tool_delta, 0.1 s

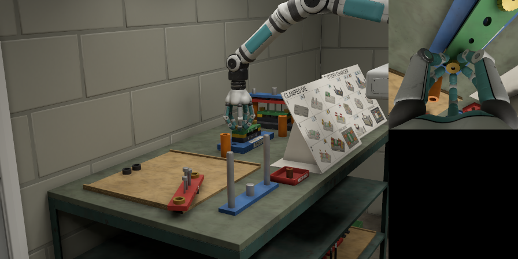R 160 452 1911, 0 100 -1, 59 0 -81, 36, tips 0 -26 146, 24 -8 146, 16 21 147, -15 21 146, -25 -8 147. Base. Camera 544, -1 23 97, 100 4 0

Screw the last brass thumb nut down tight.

R500500500500500504492t500504500i496501500m497496500r503496500l505501500 B500500500
